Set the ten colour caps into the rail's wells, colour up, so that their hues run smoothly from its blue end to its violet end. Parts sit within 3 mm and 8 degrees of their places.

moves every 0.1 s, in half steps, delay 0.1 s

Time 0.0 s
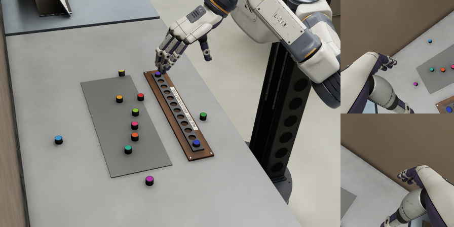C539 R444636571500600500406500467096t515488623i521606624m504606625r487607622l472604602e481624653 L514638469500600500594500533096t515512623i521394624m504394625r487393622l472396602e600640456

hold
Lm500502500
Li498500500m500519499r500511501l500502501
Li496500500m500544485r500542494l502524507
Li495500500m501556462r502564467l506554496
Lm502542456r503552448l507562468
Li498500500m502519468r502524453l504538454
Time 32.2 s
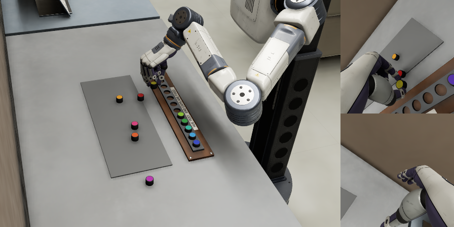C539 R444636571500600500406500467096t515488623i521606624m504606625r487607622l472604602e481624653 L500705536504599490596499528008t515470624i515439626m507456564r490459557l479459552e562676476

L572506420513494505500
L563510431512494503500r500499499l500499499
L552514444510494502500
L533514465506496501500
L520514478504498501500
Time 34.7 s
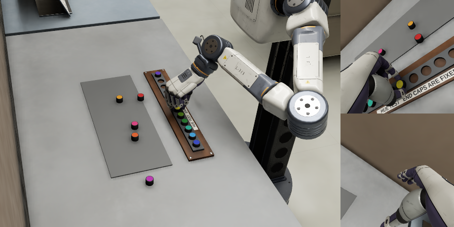C539 R444636571500600500406500467096t515488623i521606624m504606625r487607622l472604602e481624653 L515713520500600500594500533010t515472624i515438626m507455563r490458556l478458551e592671463

L500488500t500510500i499488500m500500502r500501502l500501501
L500476500t500515500i500482500m500500504r500503503l501503503
L491462502t500511500i500486500m500501504r500501506l500501504
L480452506m500502508r500501504l500501503e467486499
L454450512m500501507r500500503l501501506
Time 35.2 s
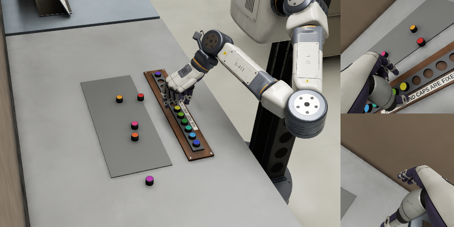C539 R444636571500600500406500467096t515488623i521606624m504606625r487607622l472604602e481624653 L514706520500600500595500533032t515486624i515420626m507456568r490460561l478460554e589669463

L430452517r500500502
L411464522m499499503r500500502
L404476525r500500502
L404492525r500500502
L404500525r500500502
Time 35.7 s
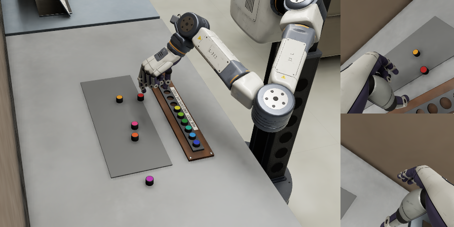C539 R444636571500600500406500467096t515488623i521606624m504606625r487607622l472604602e481624653 L493698526501600500594499533033t515487624i515420626m506456574r490460564l479461559e567671470

L406514525e431506541
L408524524e439506541
L426534518e457510535
L446540512
L470536507
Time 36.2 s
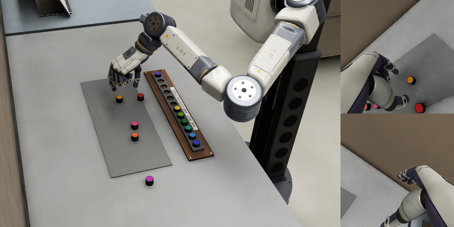C539 R444636571500600500406500467096t515488623i521606624m504606625r487607622l472604602e481624653 L473704531501600500595499533033t515486624i515420626m506456574r490460566l479461559e553673480

L487526503
L498514500
hold
hold
hold
L500518502t500488500i500512500
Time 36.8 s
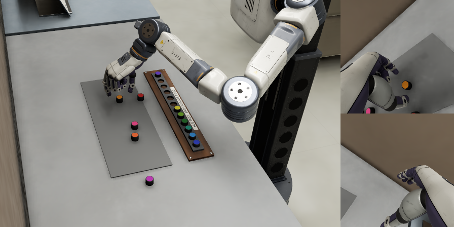C539 R444636571500600500406500467096t515488623i521606624m504606625r487607622l472604602e481624653 L471708531500600500595500533033t515486624i515420626m506456574r490460566l479461559e553675481

L499532504
L499534504t500488500i500513500
L500522502t500489500i500508500
L500510500t500491500i500507500
Lt500496500i500506500
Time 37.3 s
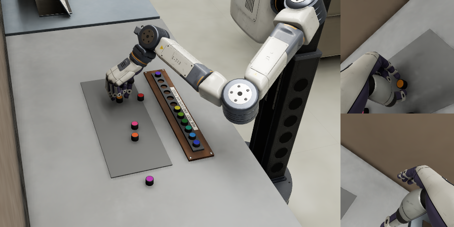C539 R444636571500600500406500467096t515488623i521606624m504606625r487607622l472604602e481624653 L471714532500600500595500533011t515471625i515434626m506456574r490460566l479461559e554677482

Lt500500499i500504499
Lt500496498i501508497m500500499
L500494500t501491497i502510497m500500497r500500497l500500498
L504488499l501500497
L517476498t501490498i501507498m500500497r500500497
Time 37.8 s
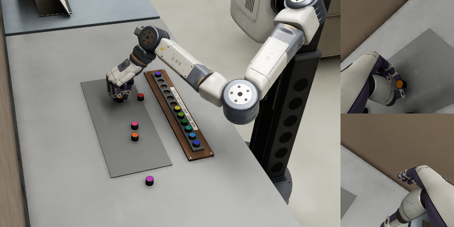C539 R444636571500600500406500467096t515488623i521606624m504606625r487607622l472604602e481624653 L471713532500600500595500533008t515470624i516439625m506456573r490460564l479461558e554677482

L536468496m500500497r500500497l501499497
L563466494i501508498m500500497r500500497
L584470493e546488461
L597480490t501492498m500500497r500500497l500500498e558488456
L601488489e563490459
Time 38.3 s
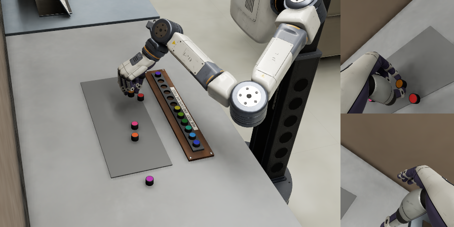C539 R444636571500600500406500467096t515488623i521606624m504606625r487607622l472604602e481624653 L485706530500600500594500533007t515469624i516438626m506456569r490460560l479460555e563674475

L601498489e568494463
L599504490m500500497r500499498l500499498e569494467
L588512492e566496472
L571516494e554496480
L544518496t502492498m500499498r499499499l500499499
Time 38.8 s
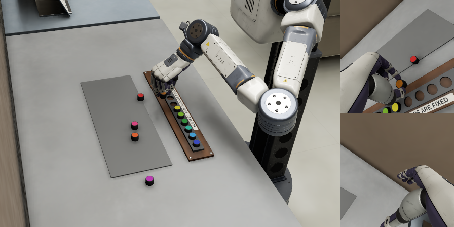C539 R444636571500600500406500467096t515488623i521606624m504606625r487607622l472604602e481624653 L508706528500600500594500533007t515469624i516438626m506456565r490459557l479460552e579673467

L523518497
L508510500
L502504500r500498499
hold
hold
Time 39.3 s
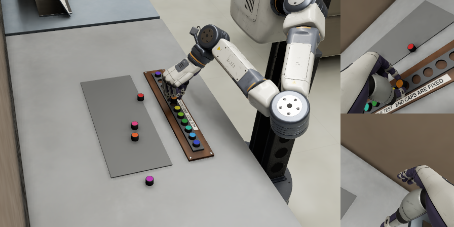C539 R444636571500600500406500467096t515488623i521606624m504606625r487607622l472604602e481624653 L513709527500600500594500533008t516469624i516438626m506455563r490457556l478459551e582673466

L500504500
L500510500
L500514500
L500512500
L500512500
L500512500
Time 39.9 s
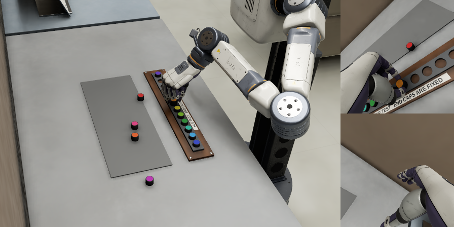C539 R444636571500600500406500467096t515488623i521606624m504606625r487607622l472604602e481624653 L513711527500600500595500533008t516469624i516438626m506455563r490457556l478459551e583674466

hold
hold
hold
Lt500496499i500504499
L500502500t500501500i500501500
Lt500502500i500498500
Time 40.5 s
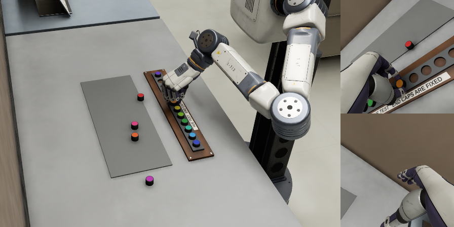C539 R444636571500600500406500467096t515488623i521606624m504606625r487607622l472604602e481624653 L513713527500600500594500533008t516470624i516438626m506455563r490457556l478459551e583675466

L500500500t500504500i500496500
L500490500t500510500i500488500m500500502r500501502l500501501
L500476500t500517500i500479499m500502506r500503503l501503503
L496460493t500512500i500485499m500501504r500502506l500502505
L490450483i500493500m500500506r500501504
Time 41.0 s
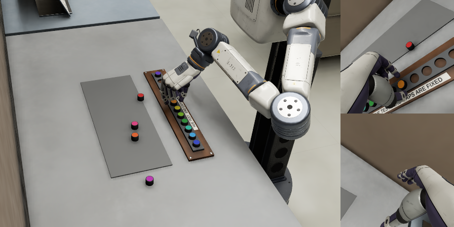C539 R444636571500600500406500467096t515488623i521606624m504606625r487607622l472604602e481624653 L513710527500600500594500533029t515483625i516422626m506456567r490459558l479461553e582673466

L472444461i500501500m500500506r500500503l500500502
L457448439r500500502l501500502
L445460421r500500502
L442474416m500500501r500500502
L438490414r500500502l500500502e513470487
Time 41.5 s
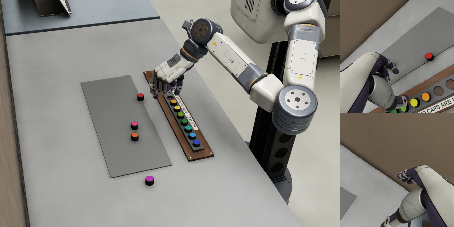C539 R444636571500600500406500467096t515488623i521606624m504606625r487607622l472604602e481624653 L504698514501600500594499533033t515487624i516420625m506456573r490460563l479461557e584665462

L439500412r500500502e511478490
L440516414500500502500r500500502
L443528417l500500501
L454540432r500500501
L468546453
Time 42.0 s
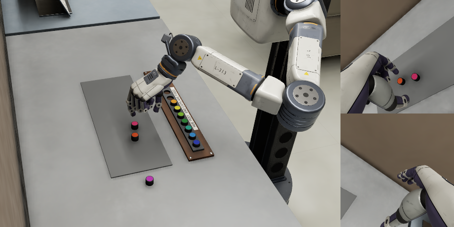C539 R444636571500600500406500467096t515488623i521606624m504606625r487607622l472604602e481624653 L489701493500600500595500533033t515487624i516420625m506456574r490460566l478461559e585663461

L481542475
L492528490
L499514498
L500506502
hold
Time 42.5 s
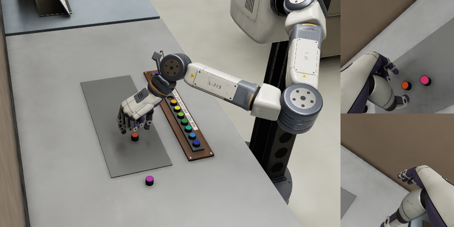C539 R444636571500600500406500467096t515488623i521606624m504606625r487607622l472604602e481624653 L485708488500600500595500533033t515487624i516420625m506456574r490460566l478461559e585665462

hold
hold
L500514500t500488500i500512500
L500528500
L500532500t500489500i500512500
L500522500t500489500i500511500
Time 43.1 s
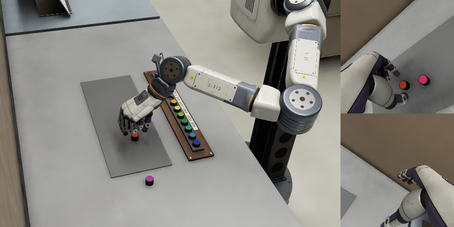C539 R444636571500600500406500467096t515488623i521606624m504606625r487607622l472604602e481624653 L485712488500600500595500533018t515477625i516430625m506456574r490460566l478461559e585667463

Lt500491500i500505500
Lt500496500i500506500
Lt500500499i500503499
Lt500496498i501508498m500500499r500500499l501500499
L500494500t500492497i501510497m500500497r500500497l501499497
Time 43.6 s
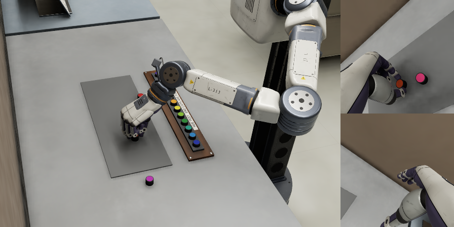C539 R444636571500600500406500467096t515488623i521606624m504606625r487607622l472604602e481624653 L485714488500600500595500533009t515471625i516438626m506456574r490460566l478461559e585667463

L501484502t501491498i501508498
L506466510t501491498m500500497r500500497
L511448521m500500497r500500497l501500498
L524438547m500500497l501500498
L538438573i501508497m500500497r500500497l500500498
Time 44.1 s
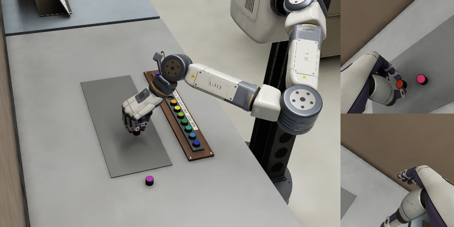C539 R444636571500600500406500467096t515488623i521606624m504606625r487607622l472604602e481624653 L487706491500600500594500533008t515470624i516439626m506456569r490460562l479460556e585665462

L548450591m500500497r500500497l500500498e486488499
L552466601e476498505
L554484603i501508498m500500497r500499497l500499498
L555500605
L554518603m500500497l500499498
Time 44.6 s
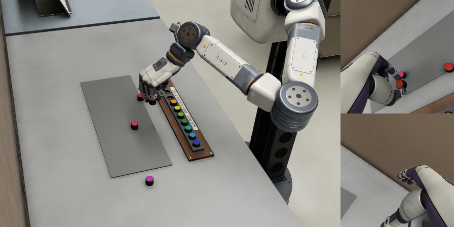C539 R444636571500600500406500467096t515488623i521606624m504606625r487607622l472604602e481624653 L499697514499600500594501533008t515470624i515438625m506456565r490459558l479460553e579666464

L551532596
L541544579m500499498r499499499l500499499
L530550556
L515544530
L507532512
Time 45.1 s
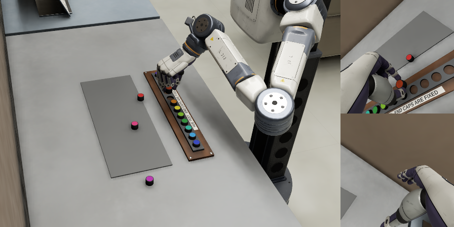C539 R444636571500600500406500467096t515488623i521606624m504606625r487607622l472604602e481624653 L510706534500600500594500533008t515470624i515439625m506455562r490458556l478458551e573676471

L501518502
hold
hold
hold
L500504500
L500508502
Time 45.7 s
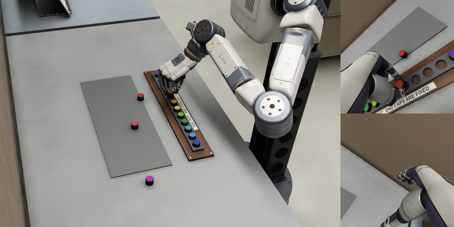C539 R444636571500600500406500467096t515488623i521606624m504606625r487607622l472604602e481624653 L510709535500600500595500533008t515470624i515439625m506455562r490458556l478458551e574678471

L500512502
L500512500
L500512500
L500510500
L500506500
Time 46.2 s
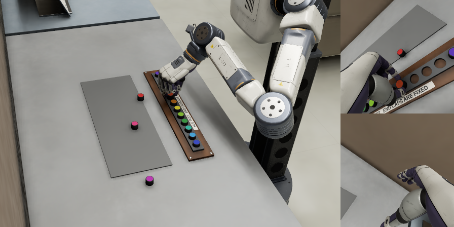C539 R444636571500600500406500467096t515488623i521606624m504606625r487607622l472604602e481624653 L510712535500600500595500533008t515470624i515439625m506455562r490458556l478458551e575679471

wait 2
L500500500
hold
Lt500496499i500504499
L500502500t500501500i500501500
Lt500502500i500498500
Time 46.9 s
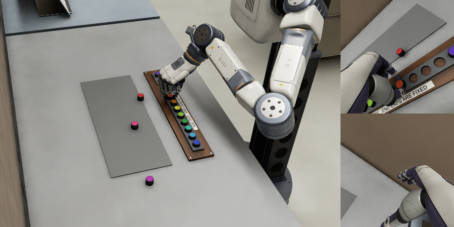C539 R444636571500600500406500467096t515488623i521606624m504606625r487607622l472604602e481624653 L510713535500600500595500533009t515471624i515438626m506455562r490458556l478458551e575679471

Lt500504500i500496500
L500494500t500510500i500488500m500500502r500501502l500501501
L500484500t500515500i500483500m500503504r501503503l501503503e493488496
L498468501t500511500i500487500m500500507r500501506l501502505
L492456500m500500506l500501503
